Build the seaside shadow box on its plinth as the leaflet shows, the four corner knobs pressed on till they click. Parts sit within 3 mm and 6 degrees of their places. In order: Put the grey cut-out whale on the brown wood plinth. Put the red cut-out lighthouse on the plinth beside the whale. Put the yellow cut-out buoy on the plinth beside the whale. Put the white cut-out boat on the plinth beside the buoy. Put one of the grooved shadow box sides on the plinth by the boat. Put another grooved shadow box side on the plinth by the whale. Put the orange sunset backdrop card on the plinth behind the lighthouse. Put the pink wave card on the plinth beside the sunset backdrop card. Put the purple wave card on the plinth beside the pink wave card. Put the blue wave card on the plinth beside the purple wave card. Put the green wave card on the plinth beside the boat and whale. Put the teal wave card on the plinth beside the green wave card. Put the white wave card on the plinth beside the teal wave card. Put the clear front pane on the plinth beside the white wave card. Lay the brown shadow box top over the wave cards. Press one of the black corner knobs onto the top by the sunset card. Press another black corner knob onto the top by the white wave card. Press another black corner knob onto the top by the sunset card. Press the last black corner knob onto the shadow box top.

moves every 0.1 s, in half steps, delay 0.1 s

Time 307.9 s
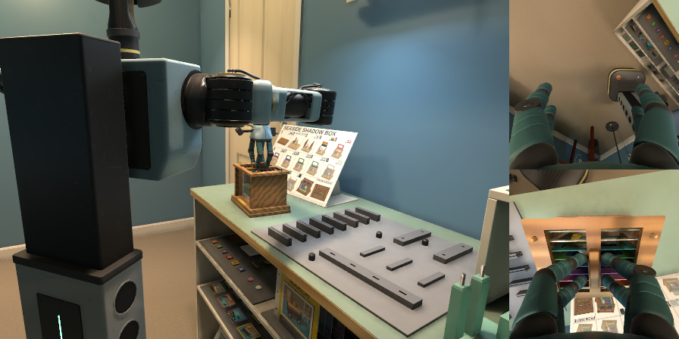C512 R506554531500600501463499593020t519482631i519518631m481518631r481482631e540503461 L360516545501600500594500466112t519566631i519434631m481434631r481566631e318482484

R505476495r500498500e500482502
R510464489500502500500
R522456480500506498500
R536458464498510499500
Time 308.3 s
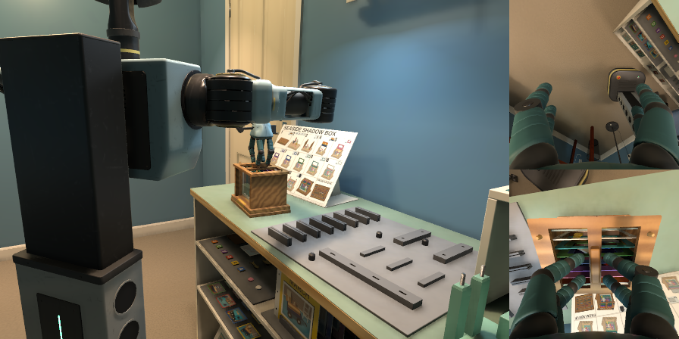C512 R507550530500600501464499593025t519479631i519521631m481521631r481479631e541500460 L360516545501600500594500466112t519566631i519434631m481434631r481566631e318482484

R557470447497514497500
R574488432495518495500
R589506418494522493500
R596520412492524494500
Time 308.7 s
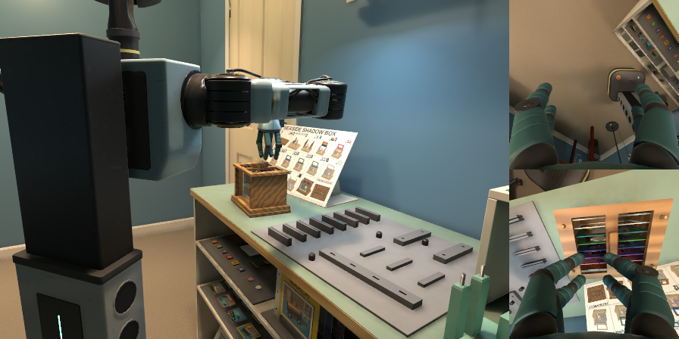C512 R517545521502600499472501596026t519479631i519521631m481521631r481479631e548499450 L360516545501600500594499466112t519566631i519434631m481434631r481566631e318482484

R601528407492526494500
R600530405494526493500e537502406
R602530405494526491500
R600530405494526491500
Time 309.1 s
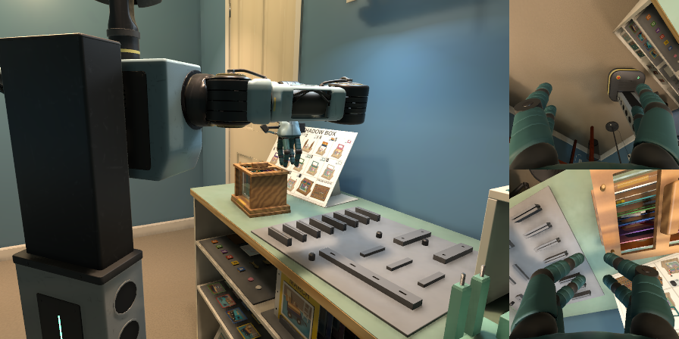C512 R534550506506600496487505599026t519479631i519521631m481521631r481479631e555500433 L360516545501600500594499466112t519566631i519434631m481434631r481566631e318481484

R601530407494526491500
R601528407494526491500
R601528407496526491500
R601530407496526491500
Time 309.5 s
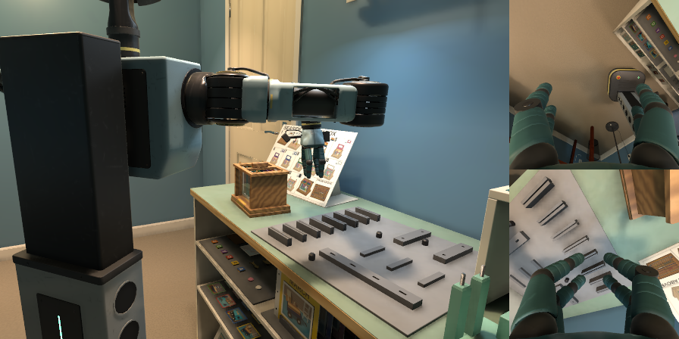C512 R549554492509599492500508600026t519479631i519521631m481521631r481479631e557501421 L360516545501600500594499466112t519566631i519434631m481434631r481566631e318481484

R601530407496526491500
R599528408496526491500
R599528408495526489500
R599528408497524488500
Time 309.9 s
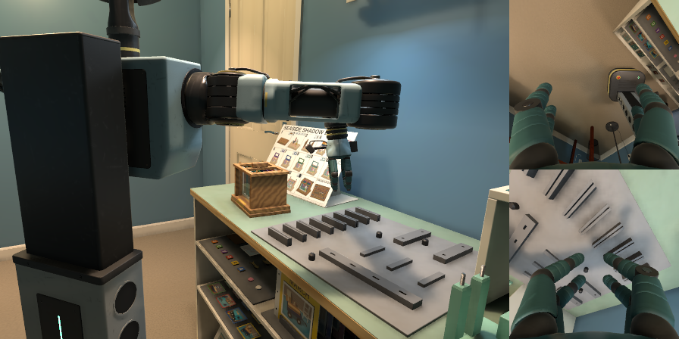C512 R568560475513598488518510598026t519479631i519521631m481521631r481479631e556501403 L360516545501600500594500466112t519566631i519434631m481434631r481566631e318481484

R599528408497524488500
R599528408497524488500
R599528408497526488500
R599528409499526488500
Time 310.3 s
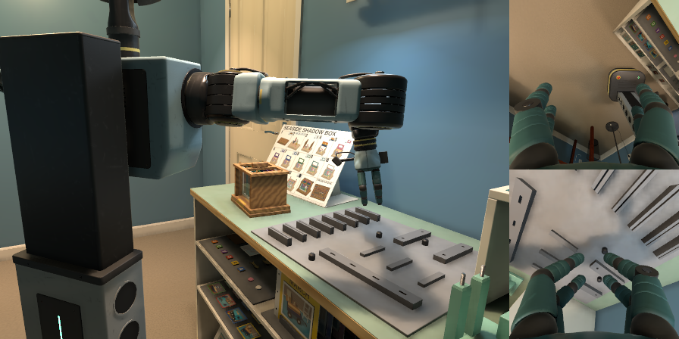C512 R583565461516598485531510595026t519479631i519521631m481521631r481479631e555500396 L360516545501600500594500466112t519566631i519434631m481434631r481566631e318481484

R599528409499524488500
R599528409499524488500
R601528407499524486500
R599528408499524486500e499508494 Le500498500
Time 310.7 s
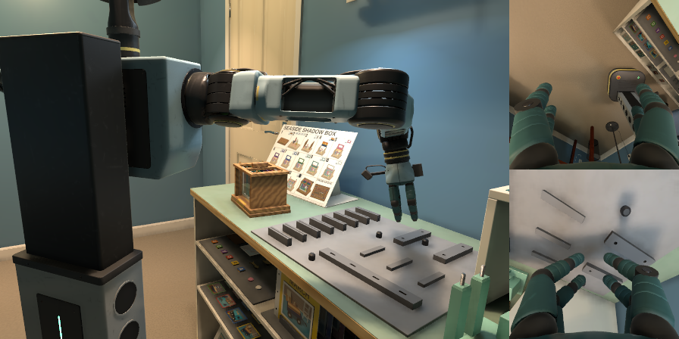C512 R601570445519596481545508589026t519479631i519521631m481521631r481479631e553499391 L360516545500600500594500466112t519566631i519434631m481434631r481566631e318481484

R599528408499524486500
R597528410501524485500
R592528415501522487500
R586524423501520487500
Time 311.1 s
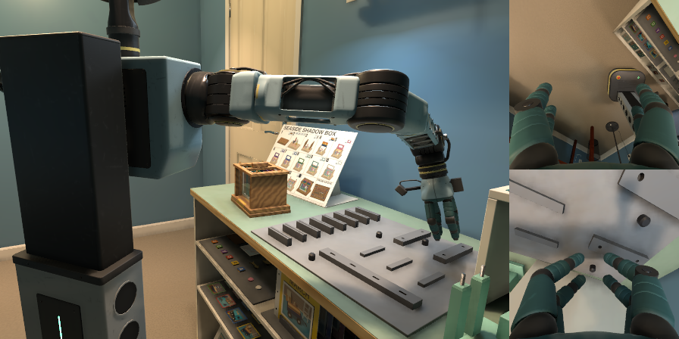C512 R620575427523594477560505580026t519479631i519521631m481521631r481479631e553500392 L360516545500600500594500466112t519566631i519434631m481434631r481566631e318481484

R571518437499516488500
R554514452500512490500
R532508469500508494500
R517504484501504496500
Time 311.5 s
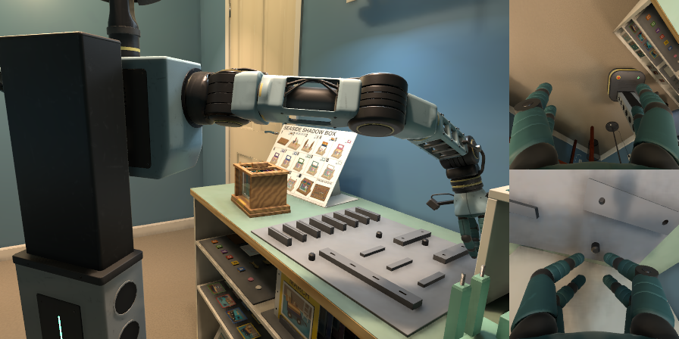C512 R632579416526593474567501574026t519479631i519521631m481521631r481479631e555502396 L361516545500600500594500466112t519566631i519434631m481434631r481566631e318481484

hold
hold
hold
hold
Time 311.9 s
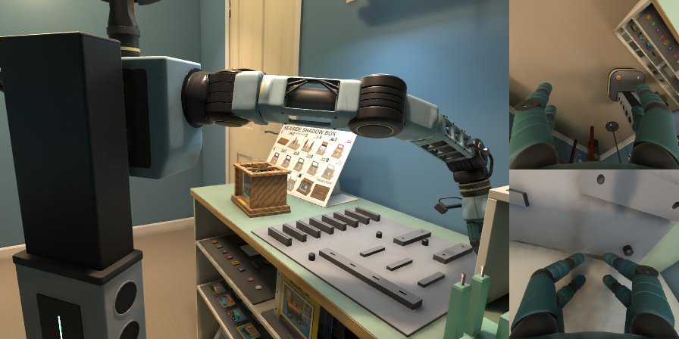C512 R633579415527593474568500573026t519479631i519521631m481521631r481479631e555502396 L361516545500600500594500466112t519566631i519434631m481434631r481566631e318481484

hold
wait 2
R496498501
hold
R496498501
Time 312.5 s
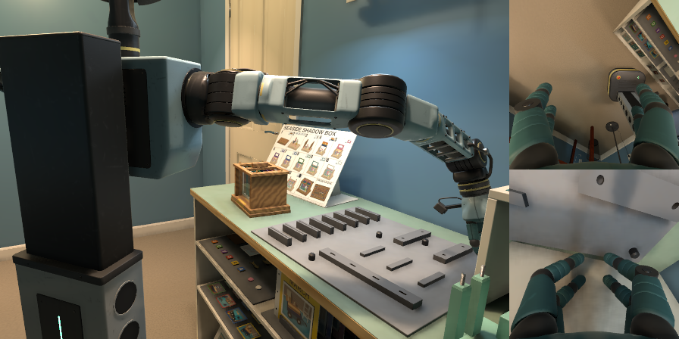C512 R633579415527593474568500573026t519479631i519521631m481521631r481479631e555502396 L361516545500600500594500466112t519566631i519434631m481434631r481566631e318481484

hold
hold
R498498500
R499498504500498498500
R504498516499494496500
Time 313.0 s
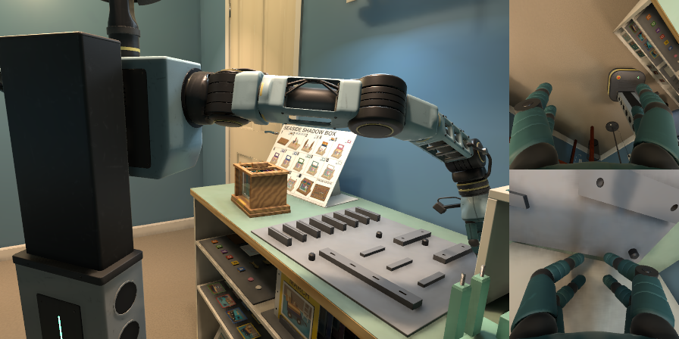C512 R633579416527593474568500573026t519479631i519521631m481521631r481479631e555502396 L361516545500600500594500466112t519566631i519434631m481434631r481566631e318481484

R508498525496488493500
R515498537495482487500
R523496544492476483500
R533496543491470480500
